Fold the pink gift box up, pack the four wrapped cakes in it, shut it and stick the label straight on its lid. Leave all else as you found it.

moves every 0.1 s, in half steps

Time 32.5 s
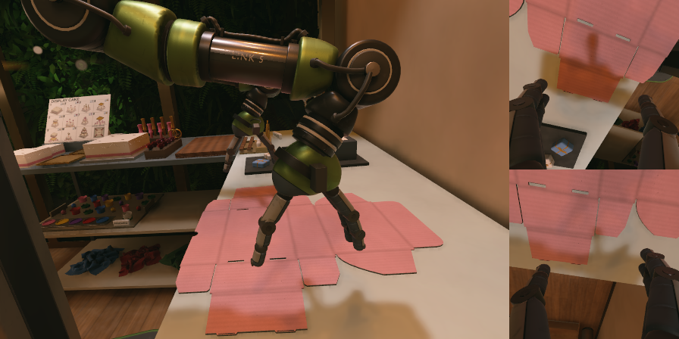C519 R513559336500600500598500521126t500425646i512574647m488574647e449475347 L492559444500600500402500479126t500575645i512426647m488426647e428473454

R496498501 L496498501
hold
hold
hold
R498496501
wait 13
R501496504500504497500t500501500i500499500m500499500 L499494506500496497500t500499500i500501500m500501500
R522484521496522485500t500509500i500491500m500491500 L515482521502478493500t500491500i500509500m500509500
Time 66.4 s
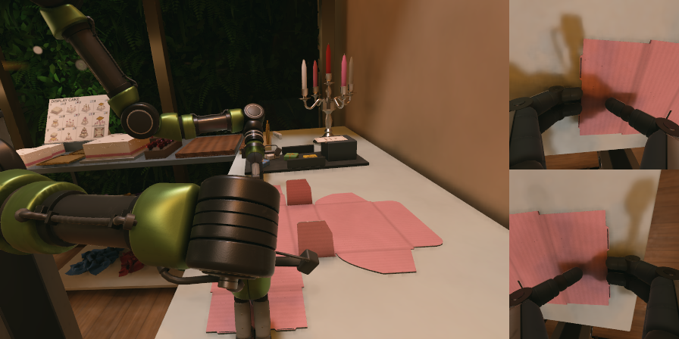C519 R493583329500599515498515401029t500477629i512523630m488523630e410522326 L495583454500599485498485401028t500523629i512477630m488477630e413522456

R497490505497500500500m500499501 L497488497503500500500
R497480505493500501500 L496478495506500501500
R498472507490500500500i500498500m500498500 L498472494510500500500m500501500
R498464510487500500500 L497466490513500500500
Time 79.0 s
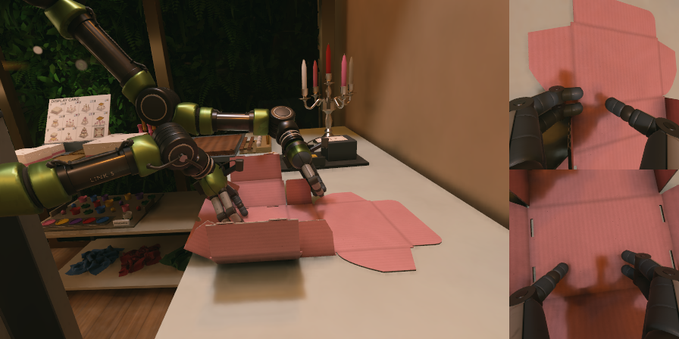C519 R485579396548588493495494400076t500453645i512547646m488547646e383529340 L535574413542585469485472405028t500523629i512478631m488478630e431513446

R497518497 L469466500499500493500
Rt500497501m500499501 L464458501500500490500
L459460500500498490500
L456464500500498490500
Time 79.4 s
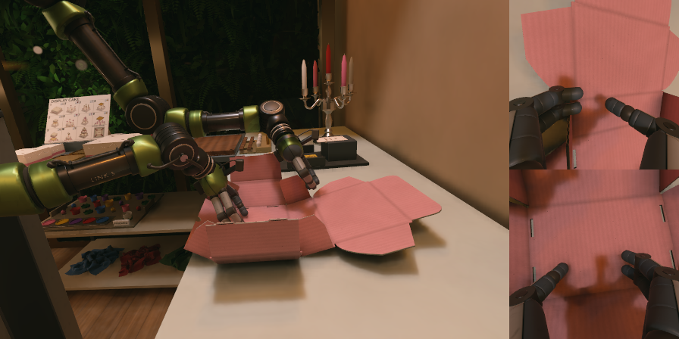C519 R485579396547588493495494400076t500454645i512547646m488548646e383529340 L531568413546583469483473405028t500523629i512478631m488477632e422518446

Rt500496501 L452468498499500493500
Rm500498501 L449474501499500493500
L446480500499500493500m500502498
L443486500498498491500
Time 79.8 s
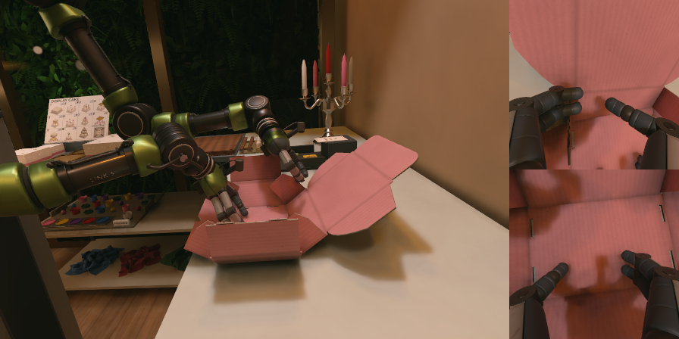C519 R485579396547588493495494400076t500453646i512547646m488547646e383529340 L523563413550580469482474405028t500523629i512478631m488477631e412523446

Rt500495500 L442492499500498490500
L440498500500498490500
L442502499499500493500
L445508499499500493500
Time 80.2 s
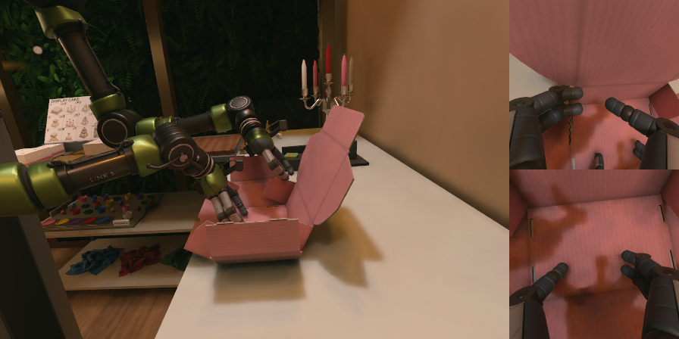C519 R485579396547588492495494400077t500453645i512547646m488547647e383529340 L514561413555577469481476405027t500523629i512478631m488479629e401526446

L449514498498500494500
Rt500495501 L455518498m500499501
L463518499499500496500
R499510496t500501500i500499500 L474514500m500498502
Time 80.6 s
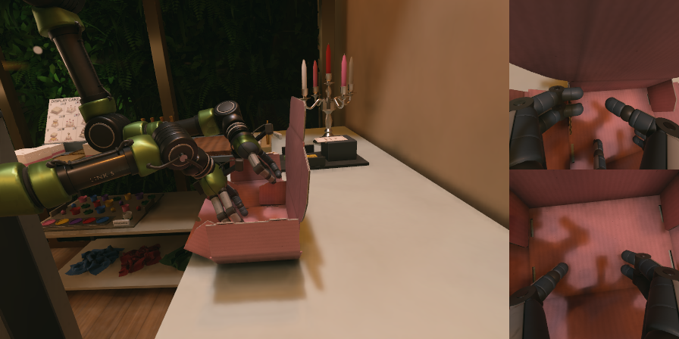C519 R485579396548588493495494400077t500453646i512547646m488547647e383529340 L507563413558575469480476405027t500523629i512478631m488479629e392528446

R499496493t500514499i500489500m500489500
R498476488t500527495i500479498m500480498 Lm500498502
R497452484498500501500t500536491i500473496m500472495
R491428479509496508500t500526490i500479495m500478495 Lm500497503
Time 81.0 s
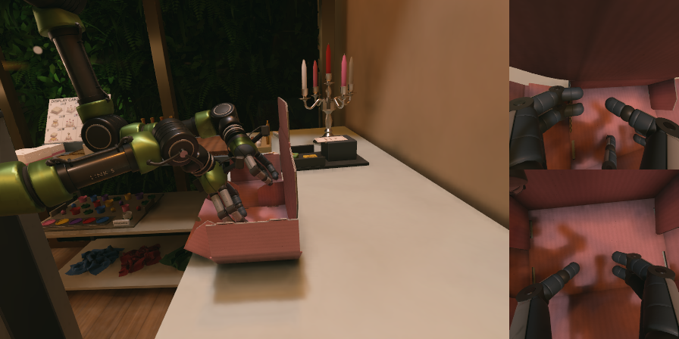C519 R485576395547588492495493400036t500476642i512529645m488529645e383529339 L505564413558575469480476405027t500523629i512478631m488480629e390529446

R480412472527490517500t500513493m500488496 Lm500496503
R468406464543484527500t500479494i500513492m500514492 Lm500496503
R460406458554480534500t500484494i500511489m500512489 L499506498m500496502
R455422452549480532500t500492494i500503490m500503490 Lm500496502
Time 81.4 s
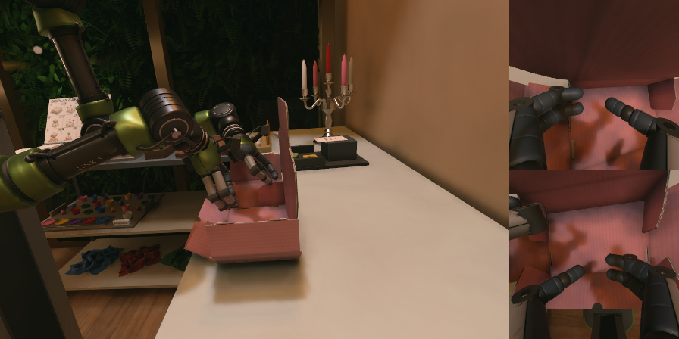C519 R480561390535593513502513401036t500474633i512527636m488527636e382529338 L505564413558575469480477405027t500523629i512478631m488479631e390528446

R455448449536484522500i500495494m500495494 L499506498
R455478442521490513500i500495498 Lm500495502
R458504433
R465518433
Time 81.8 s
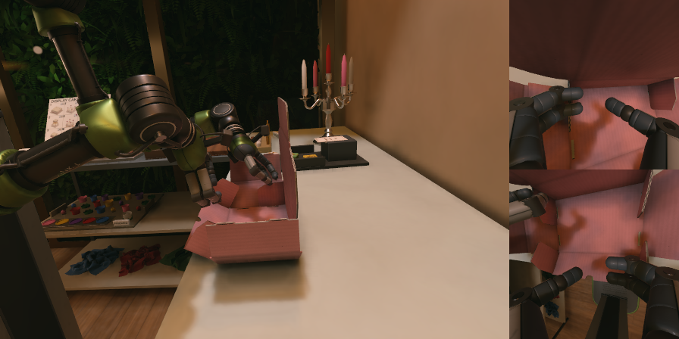C519 R473555381523592531507530405029t500477629i512523631m488523631e378529336 L505564413558575469480477405028t500523629i512478631m488478630e390528446

R476526442
R490526462
R508524481
R521518494
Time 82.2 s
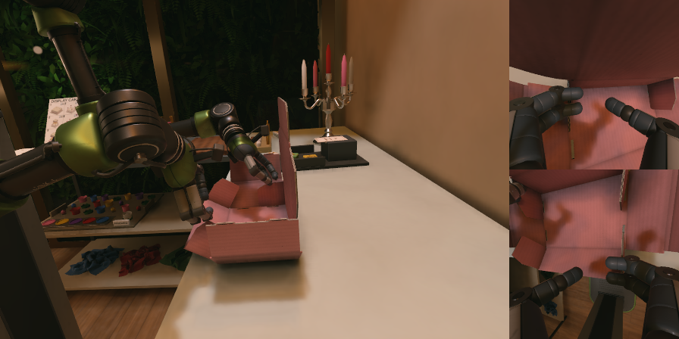C519 R471559373523592531507530405029t500477629i512523631m488523631e374529336 L505564412558575469480477405028t500523629i512478631m488478631e390528446

R533510499500500503500
R542502501
R552500501499500506500
R561504502501500507500
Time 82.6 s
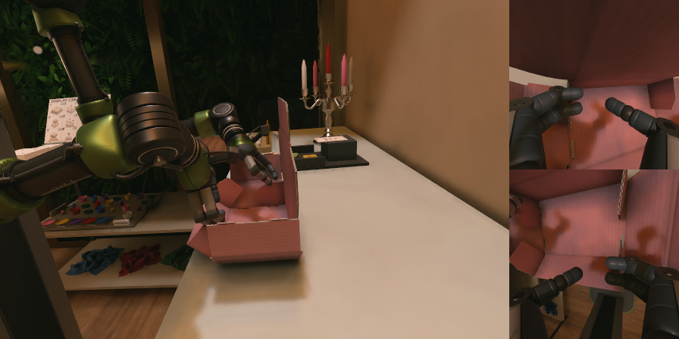C519 R477560373521593531506530405028t500477629i512523631m488521629e381529336 L505564413558575469480477405028t500523629i512478631m488478630e390528446

R571512501499500508500
R571520501500500510500m500502502
R561526502500500510500
R548528502500500510500m500503502
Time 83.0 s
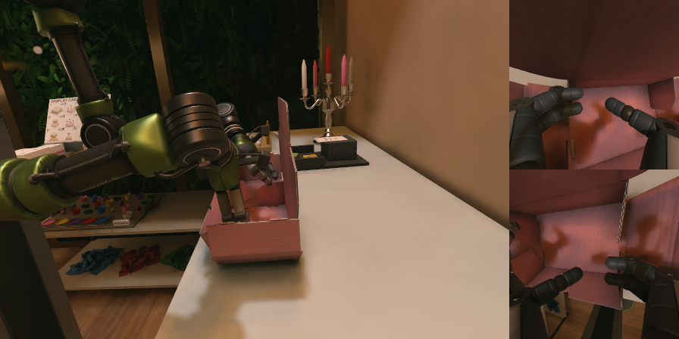C519 R488563373516594531504530405027t500477629i512523631m488520629e395527336 L505564413558575469480477405028t500523629i512478631m488478630e390528446

R537532501501500507500
R528530500501500507500m500504503 Lm500495503
R520528499501502507500m500504503
R510522500m500505503
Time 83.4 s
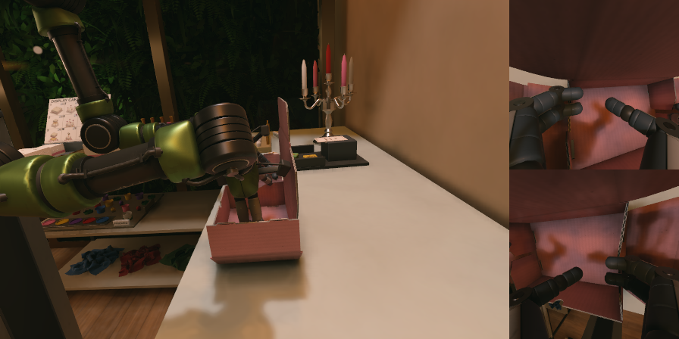C519 R494567373511595530503530405028t500477629i512523631m488521630e402525336 L505564413558575469480477405028t500523629i512478631m488478631e390528446

R503516500
hold
Rm500505502
hold
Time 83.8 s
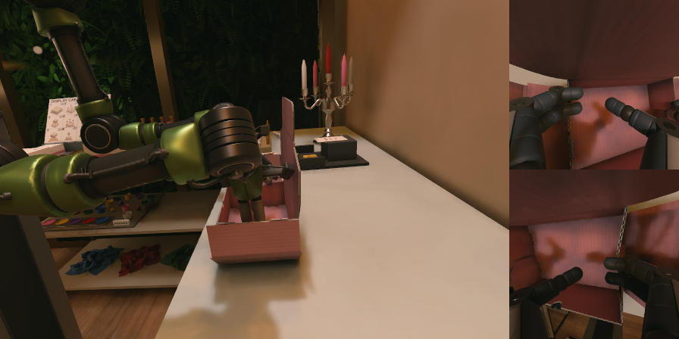C519 R495568373511595530502530405027t500477629i512520629m488521630e403525337 L505564413558575469479477405028t500523629i512478631m488478631e390528446

Ri500503502
Lm500496502
L497504500
Ri500504502 L492490499
Ri500504503 L486470501t500502500i500498500m500494502
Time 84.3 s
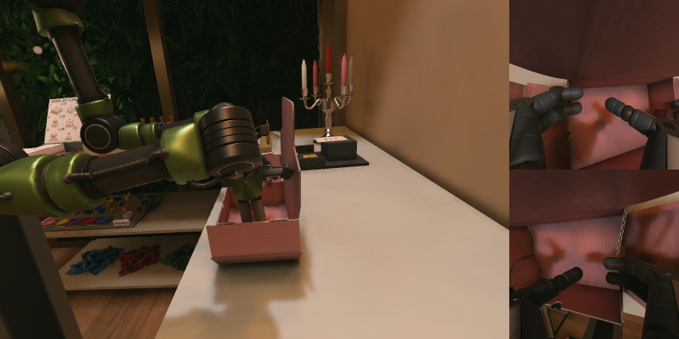C519 R495568373511595530502530405027t500477629i512520629m488522630e403525337 L505563413558575469480477405028t500523629i512478631m488477632e390529446

Ri500505503 L483448517498500504500
Rm500504502 L480430542500498513500t500504500i500496500m500498499
Ri500506503 L476422603503498532500t500507500i500493500m500497498
Ri500506504m500503502 L469420660504496546500t500504500i500496500m500499498
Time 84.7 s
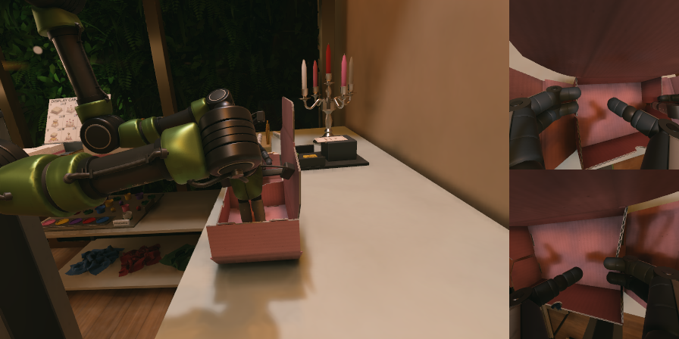C519 R495568373511595530502530405028t500477629i512521630m488523631e403525337 L501554419553579469482475405037t500527630i512474631m488472632e390528447

Ri500506504 L467436690505498547500t500507501i500493501m500495500
Ri500506504m500502502 L467462687503498539500
L480504659497502521500
Ri500507504 L492544626488506507500
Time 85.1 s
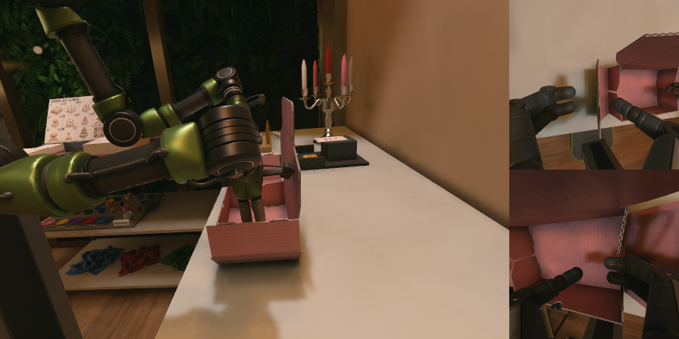C519 R495568373511595530502530405028t500477629i512521630m488524631e403525337 L496546449535589470488472405048t500533630i512468632m488468632e401526454

Rm500501501 L500574582483508498500
R496510498 L503588544482508497500
L502590512480506498500
Rm500501501 L501582492482508500500
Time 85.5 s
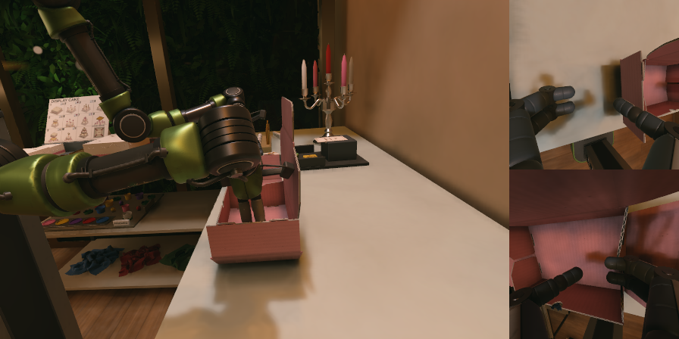C519 R495568373511595530502530405028t500477629i512522631m488523631e403525337 L496560459534585459484462409049t500534631i512467632m488467632e404525459

L502554470479508499500
L502524452477510501500
Rm500501500 L501502429474510500500
Ri500507503 L500490412473510502500
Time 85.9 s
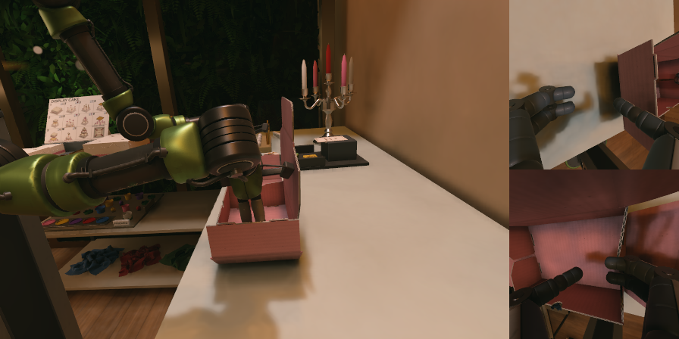C519 R495568373511595530502530404028t500477629i512522631m488523631e403525337 L497566453531578446479450416049t500534631i512467632m488467632e406524459

L499484395471510503500
L498478388473510504500
Rm500501501 L498480388477510506500
L498484393481508505500
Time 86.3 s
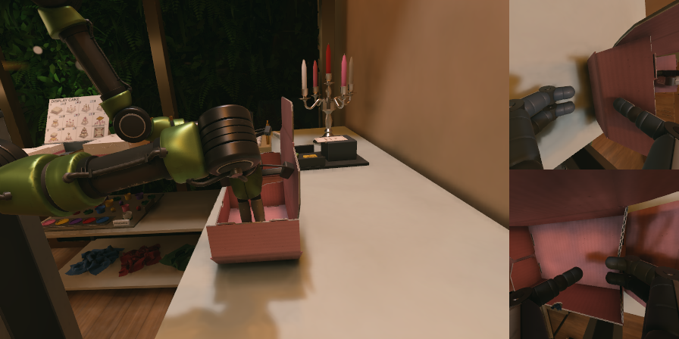C519 R495568373511595530502530404028t500477629i512523631m488522631e403525337 L497563435526570433476438426049t500534631i512467632m488467632e406525456

L498496409487506503500
L498508424492502499500
L500516443496500495500
Ri500506504m500502501 L501520458502498493500t500500499
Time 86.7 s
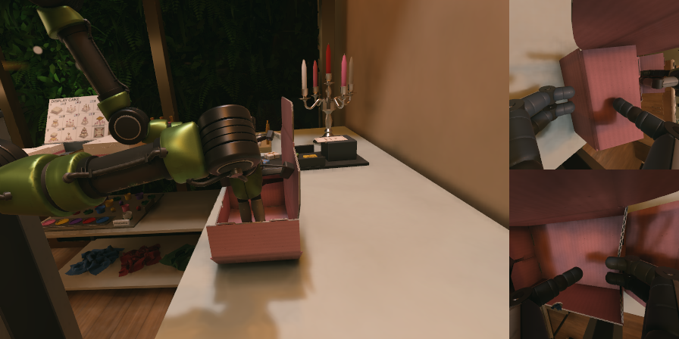C519 R495567373511595530502530404028t500477629i512523631m488522631e403525337 L496563421524566428474433430049t500533630i512467632m488467632e405525453

L507520471512494490500t500497499i500502499m500502499
L512520477522490489500t500495498i500504499m500504499
L516518485530486486500t500491496i500508497m500507497
L517518489536484484500t500491497m500507498
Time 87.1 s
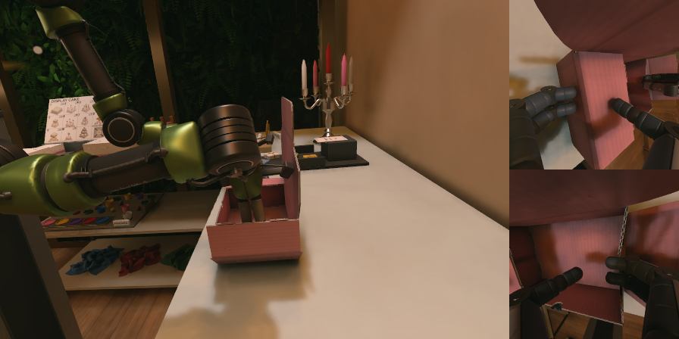C519 R495567373511595530502530404028t500477629i512522631m488522631e403525337 L498566417531571436474442423042t500530628i512470630m488470630e402526450

L515518496539482481500t500494499i500504499m500504499
L515518496539480481500t500500502i500501501m500501501
L514520499539478478500t500500502i500501501m500502501
Ri500505503 L513522500536478478500t500499501i500502500
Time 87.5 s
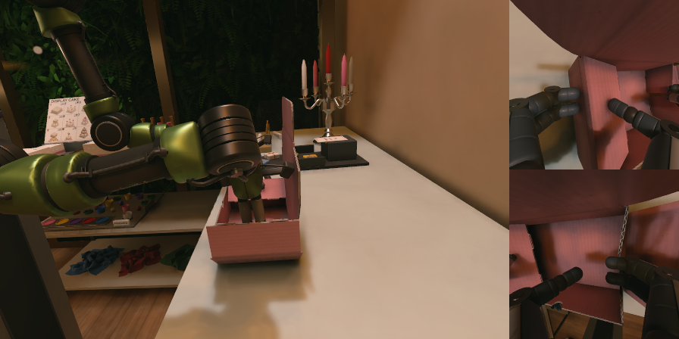C519 R495567373511595530502530404028t500477629i512523631m488522630e403525337 L501570417545579457478463410036t500527628i512474630m488474630e394528448

L508520501533480478500m500502500
L504522502528482480500t500497500i500502500m500502500
L503522503523482481500i500502500
Rm500503501 L501524504519484482500t500498500m500502500
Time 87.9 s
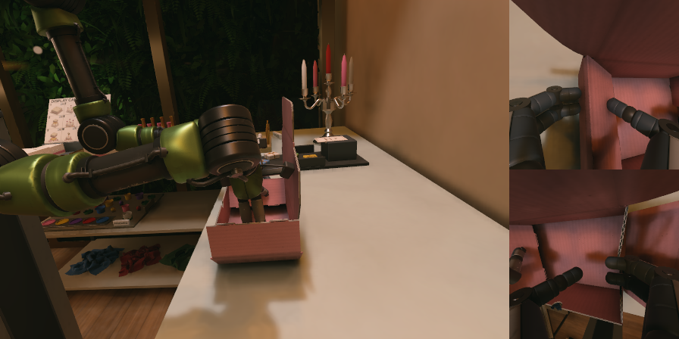C519 R495567373511595530502530404028t500477629i512522631m488522630e403525337 L503573418558578477486482403031t500524628i512476630m488476630e387529446

L499522506517486483500t500498500i500502500m500502500
L498518507514488486500t500497500i500503500m500503500
Ri500505502 L498512507513490487500t500496499m500503499
L499504508510492487500t500496499i500503499m500503499
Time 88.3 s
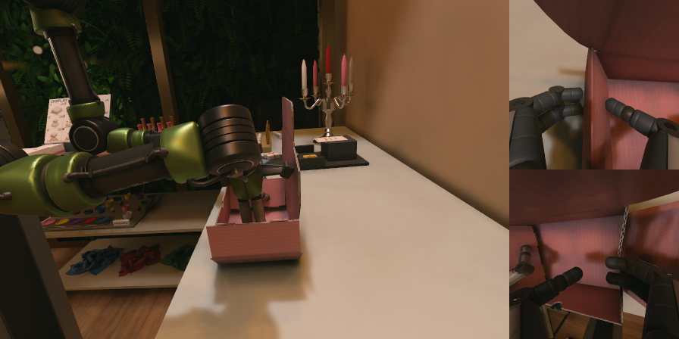C519 R495567373511595530502530404028t500477629i512522631m488522630e403525337 L503576419566574488492491401026t500522628i512479630m488479630e382529446

Rm500502502 L500500510508494488500t500495499i500503499m500503499
L502496512505494491500i500504499m500503499
L502498509508492494500t500494498m500503499
L502500509509490495500t500493497i500503499m500503499
